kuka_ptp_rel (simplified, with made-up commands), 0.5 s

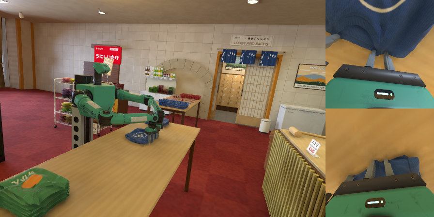R joints 77 20 -79 70 -104 91 73, 705 -102 15, 0 0 -100, -41 -91 0, 26. L joints 87 11 -97 63 90 -82 -113, 710 34 14, 0 1 -100, -26 97 1, 25. Torso joints 547. Base. Camera 1246 -1415 593, -33 92 -20, 93 35 10

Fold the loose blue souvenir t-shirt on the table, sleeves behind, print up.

R: PTP_REL {A1 0.04, A2 -0.10, A3 -0.02, A4 -0.19, A5 0.08, A6 0.15, A7 -0.05}
R: GRIP(13.1)
L: PTP_REL {A1 0.09, A2 0.17, A3 -0.04, A4 0.49, A5 -0.27, A6 0.18, A7 0.32}
L: GRIP(13.3)
